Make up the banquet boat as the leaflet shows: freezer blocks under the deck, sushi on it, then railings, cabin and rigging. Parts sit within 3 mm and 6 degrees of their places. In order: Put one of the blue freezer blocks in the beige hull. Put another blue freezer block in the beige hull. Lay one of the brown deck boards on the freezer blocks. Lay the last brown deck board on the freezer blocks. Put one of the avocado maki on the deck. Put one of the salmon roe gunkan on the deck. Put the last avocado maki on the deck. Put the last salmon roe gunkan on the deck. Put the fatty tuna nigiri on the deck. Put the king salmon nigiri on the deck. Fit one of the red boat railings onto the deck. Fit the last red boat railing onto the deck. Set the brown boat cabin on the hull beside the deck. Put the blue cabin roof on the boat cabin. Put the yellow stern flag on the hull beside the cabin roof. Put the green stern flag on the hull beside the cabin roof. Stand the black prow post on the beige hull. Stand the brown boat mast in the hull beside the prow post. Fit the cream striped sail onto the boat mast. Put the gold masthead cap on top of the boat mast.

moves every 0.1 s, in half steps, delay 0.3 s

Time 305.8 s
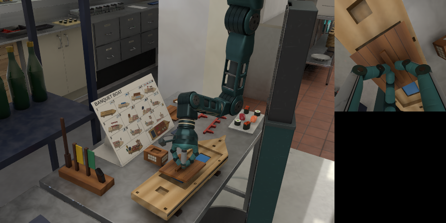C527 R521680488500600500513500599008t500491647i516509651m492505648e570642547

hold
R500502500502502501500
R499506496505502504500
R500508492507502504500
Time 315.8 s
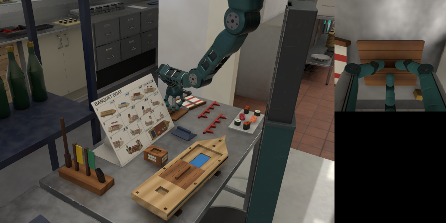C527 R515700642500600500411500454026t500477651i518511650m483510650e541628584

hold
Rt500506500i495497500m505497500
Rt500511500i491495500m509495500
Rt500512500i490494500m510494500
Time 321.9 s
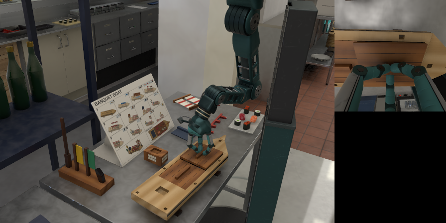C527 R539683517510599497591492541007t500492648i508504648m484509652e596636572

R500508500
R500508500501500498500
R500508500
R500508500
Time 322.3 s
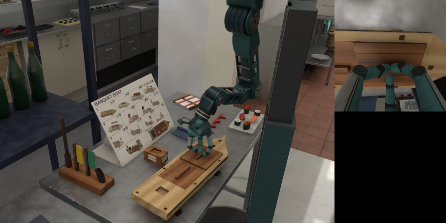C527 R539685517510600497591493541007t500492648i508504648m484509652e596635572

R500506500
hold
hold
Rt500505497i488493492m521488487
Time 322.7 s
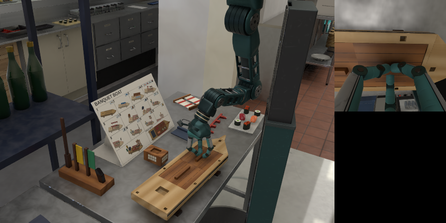C527 R539687517510599497591492541007t500492648i508504648m484509652e596635572

R500500500t500496501i499499498m511494494
Rt500484504i512507503m497502499
Rt500480505i518510504m491505500
R499498502t500480504i519511504m490506500
R499498502t500482504i511507503m491505501
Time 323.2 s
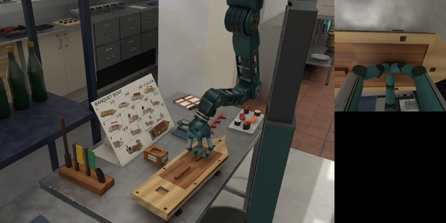C527 R539686517510599497591492541009t500490648i508505648m483510652e596636572

R500500500t500485503i504502501m497502501
hold
R500502500t500491502
Rt500493502
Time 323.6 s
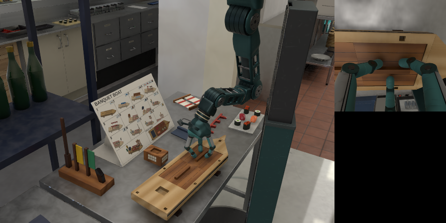C527 R539686517510599497591492541042t500472651i526515653m474515652e596635572

Rt500495502
Rt500496502
Rt500497502
hold
R498502499t500498502
R500496500t500498501
R500484500t500498501
R498466499t500501500
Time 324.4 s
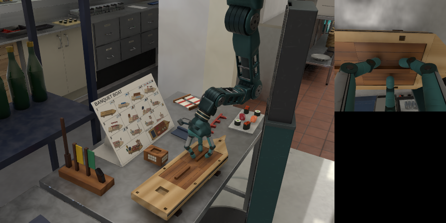C527 R539685517510599497591492541045t500468653i526515653m474515653e596635572

R493452502502504501500t500504499
R482454512504516499500
R468462520507528498500t500503499
R457474530509540496500
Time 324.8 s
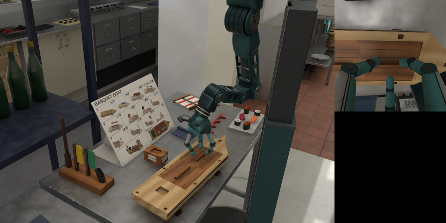C527 R539680517510599497591492541045t500467654i526515653m474515653e595636572

R453484535508548494500t500501499
R452492539505554495500
R450494540503558497500
R451496543503560497500
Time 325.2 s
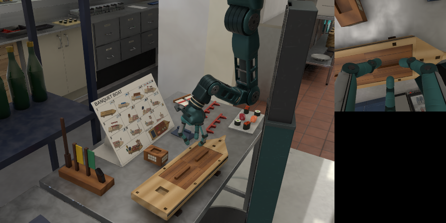C527 R532673522512599499598489518043t500470653i526515653m474515653e592639564

R450496544501562498500
R450498544499562498500
R448498544496562499500
R448496546496562499500
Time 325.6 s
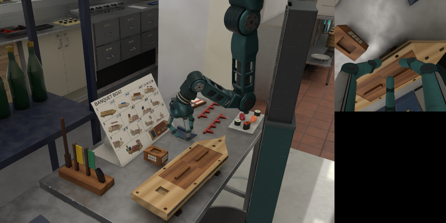C527 R521671531514599495595485474043t500471652i526515653m474515653e585641554

R450496546496560499500
R454498545496556501500
R460498541496548501500
R471498529498534501500
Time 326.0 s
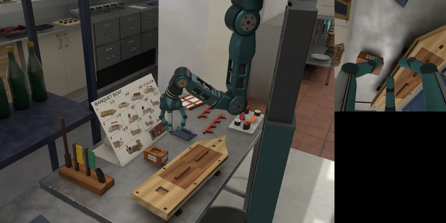C527 R510671541510598485573482434043t500471652i526515653m474515653e575642549

R483498518499522502500
hold
R499498502500502500500
hold
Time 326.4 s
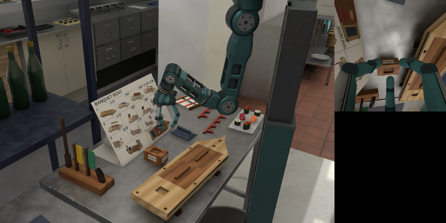C527 R502670548504598479548480415043t500471652i526515653m474515653e566642548

R500500500
hold
B494500497
B483500492
B471500486
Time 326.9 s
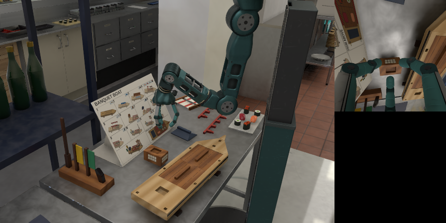C527 R502670549503598479546480414043t500471652i526515653m474515653e565642548

B460501480
B451501475
B443501472
B438502470
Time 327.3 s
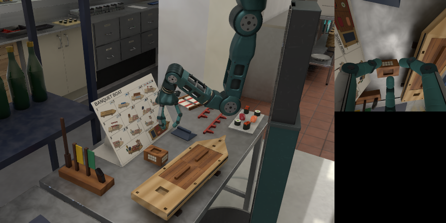C527 R507671549504598479544479413043t500471652i526515653m474515653e572642546

B436502468
B436502469
R500500500 B437502470
B441502472
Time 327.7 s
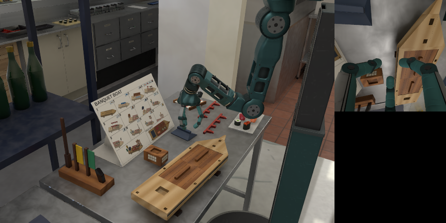C527 R531670548501598479537480409043t500471652i526515653m474515653e595642540

B448501476
B456501480
B466501484
R494502502 B478500489
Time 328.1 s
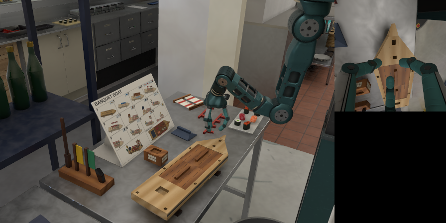C527 R558670544499598479528480406043t500471652i526515653m474515653e620642530

B490500496
hold
hold
hold
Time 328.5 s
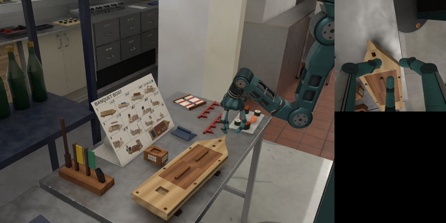C527 R573670540498598479524480405043t500471652i526515653m474515653e634642523

hold
hold
R504502510500506498500
R505508528502516496500
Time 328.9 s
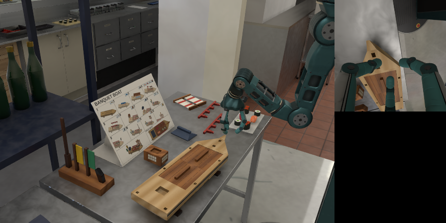C527 R572670540498598479524480405043t500471652i526515653m474515653e634642523

R511514552502530494500
R519518574504544492500
R528518593506554490500
R534520605506562488500
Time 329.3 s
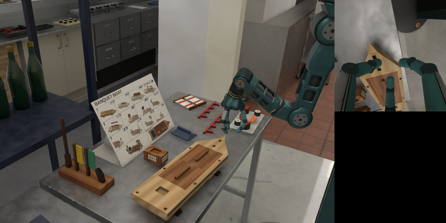C527 R573671543498598479518480404043t500471652i526515653m474515653e634642524

R536520611508564490500
R538518615510564490500
R542516617510564490500
R544514617512562492500
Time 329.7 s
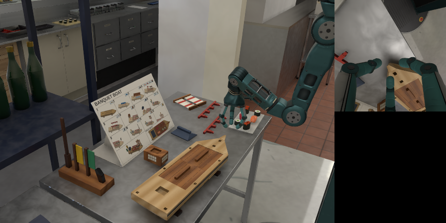C527 R579675562498598483479483404043t500471652i526515653m474515653e630642527

R548514617512562492500
R550514613514558492500
R546518597512548494500
R535522575510536496500
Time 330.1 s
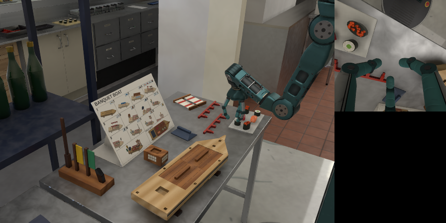C527 R588679587497599490436491424043t500471652i526515653m474515653e624640537

R519520540508518496500
R506518512504506498500
hold
R498504498
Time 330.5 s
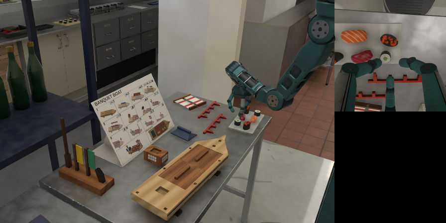C527 R598683608499600498412498452043t500471652i526515653m474515653e621636548

hold
R500500500
R500500500
R500510500
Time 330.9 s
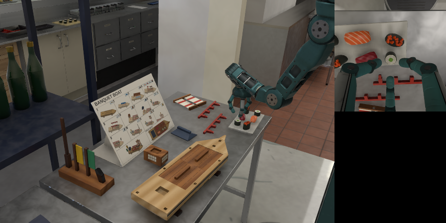C527 R598685610500600500411500454043t500471652i526515653m474515653e621636549

R500520498
R498528498502498500500
R498534498
R500534500
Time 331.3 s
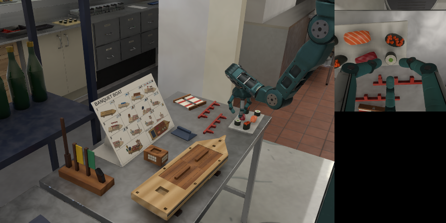C527 R598686610500600500411500454043t500471652i526515653m474515653e621636549

R500532500
R500524500
R500518500
R500512500
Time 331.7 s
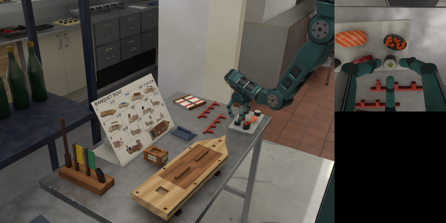C527 R598693610500600501412500453043t500471652i526515653m474515653e621636548

R500508500
hold
hold
hold
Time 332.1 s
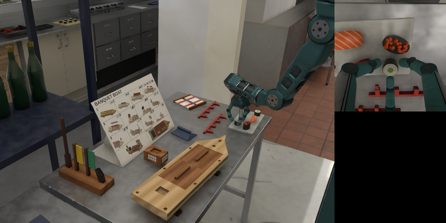C527 R598698610500600501411500453043t500471652i526515653m474515653e621636548

Rt500504500i495497500m505497500
hold
Rt500504500m505497500
Rt500504501i495497500m505497500
Rt500504501i495497500m505497500
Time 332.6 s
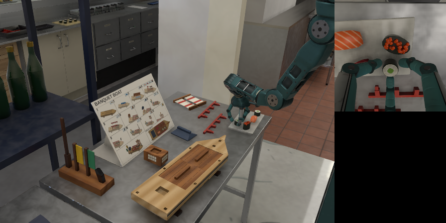C527 R598698610500600501411500453039t500473652i524514653m476514653e621636548

Rt500501500i499499499m502499499
Rt500503498i495497497m506497497
Rt500504497i494496496m507496496
R500494500
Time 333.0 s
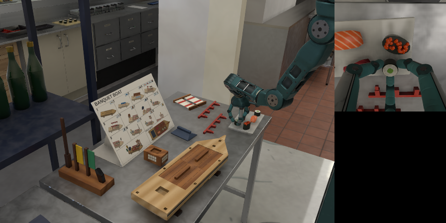C527 R598698610500600501411500453031t500476654i520512654m480512654e621636548

R500482498i495497498m505497498
R492470488498494500500
R477460468492484500500
R459456443488472500500
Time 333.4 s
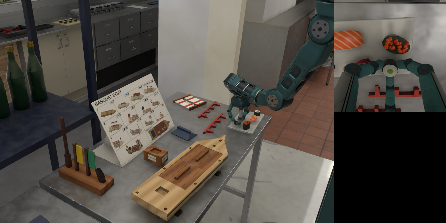C527 R598697610500600501411500454029t500476652i520511652m481511652e621636548

R441458421484458500500
R432464405482446500500
R432468399482438500500
R436472399484434500500
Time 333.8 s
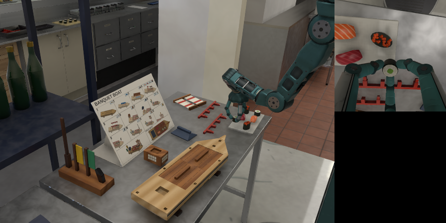C527 R592688601500600495420497440029t500476652i520512652m481511652e621637545

R440476403486434502500
R446480405488432502500
R450484409490432502500
R452488413492432502500
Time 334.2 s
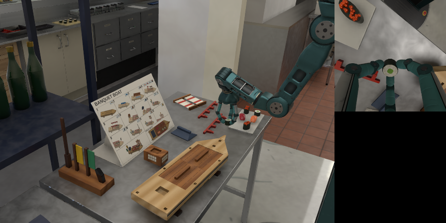C527 R577682579507599484456489411029t500476652i520512652m481511652e619638537

R456490415492432502500
R460492415494432504500
R460492417496432506500
R462492417498434508500
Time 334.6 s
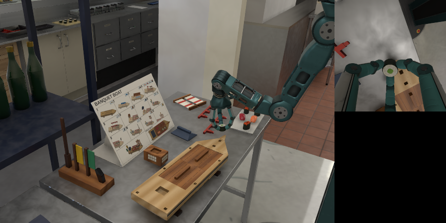C527 R567678559515598484505483402029t500476652i520512652m481511652e618639530

R464492417498434510500
R464492415498434510500
R466492415498436512500
R466492415500440514500
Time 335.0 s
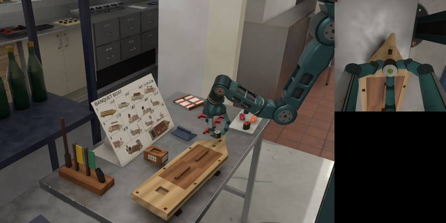C527 R558676541518598491553483417029t500476652i520512652m481511652e619639525

R468492415500442516500
R470492415500444516500
R471494419498448516500
R475502434498460514500
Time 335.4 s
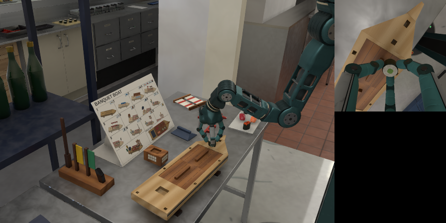C527 R550675522512599499587489452029t500476652i520512652m481511652e620640520

R485512458498476510500
R492516480498488506500
R496514494
R500510500
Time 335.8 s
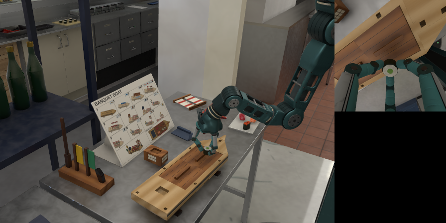C527 R544674507502600501599499484029t500476652i520512652m481511652e621640517

hold
hold
R500500500500500500500
hold
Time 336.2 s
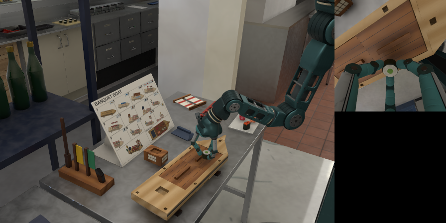C527 R544677505500600500599500488029t500476652i520512652m481511652e622640517

R498502502
R496508506
R496514506500500498500
R498518504i496496499m505496498
R500518500i496496499m505496498
